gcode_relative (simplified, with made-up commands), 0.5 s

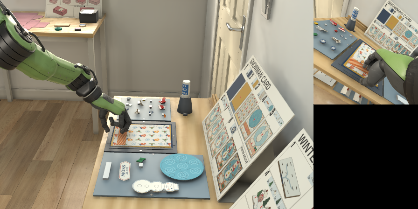R 266 -544 26, 3 -2 -100, 30 -95 3, 34, tips 15 22 124, 24 71 126, 6 71 125, -10 40 66. Base. Camera -705 -959 645, 86 24 -45, 28 -96 2

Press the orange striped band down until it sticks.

G91 G1 X0.9 Y0.5 Z-9.8 A-0.1 B0.9 C-0.8 S33.5
